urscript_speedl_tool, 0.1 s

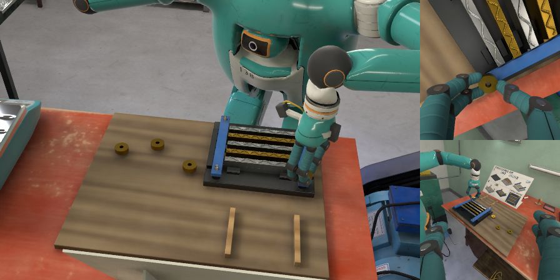R -126 407 1120, 42 32 -85, -83 -23 -50, 126, tips 0 -75 146, 12 74 147, -12 74 147. L 209 662 723, 0 100 1, 64 0 77, 18, tips 0 17 144, 12 -20 146, -12 -15 145. Base. Camera 725, 2 63 78, 100 -3 0

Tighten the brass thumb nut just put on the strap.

speedl(in_tool([0.000, 0.000, 0.000, 0.00, 0.00, 0.00]), a=5) # right
rq_move(0) # right
set_thumb([0.000, 0.000, 0.000]) # right
set_index([0.000, 0.000, 0.000]) # right
set_middle([0.000, 0.000, 0.000]) # right
speedl(in_tool([0.000, 0.000, 0.000, 0.00, 0.00, 0.00]), a=5) # left
rq_move(250) # left
set_thumb([0.000, 0.000, 0.000]) # left
set_index([0.000, 0.000, 0.000]) # left
set_middle([0.000, 0.000, 0.000]) # left
set_base([0.000, 0.000, 0.00])
